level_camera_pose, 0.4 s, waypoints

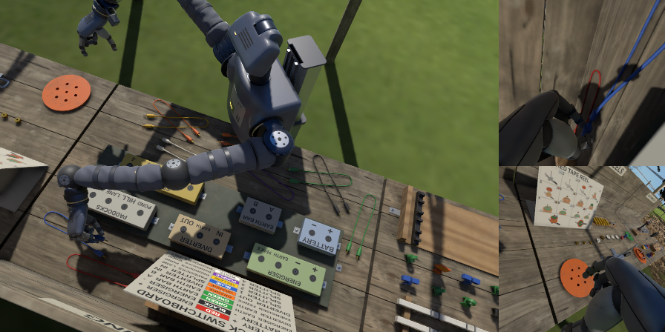R -457 821 818, 0 100 -2, -93 0 -36, 57, tips 15 -2 124, 16 95 125, 6 44 74, -10 40 66, -21 39 59. L -408 1026 210, 54 79 -28, 46 0 89, 3, tips 17 -35 124, 16 -59 126, 6 -45 63, -10 -42 56, -22 -41 51. Base. Camera 1081, 8 90 43, 100 -9 0
R386705454500600498407500464057t500500500i500500500m500500500r500500500l500500500 L398757302554579472546500589003t500500500i500500500m500500500r500500500l500500500 B500500500

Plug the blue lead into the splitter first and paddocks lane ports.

R383707445503599489406499467028t500521500i500479500 L388747311542588478545501589000t500489497i502511496
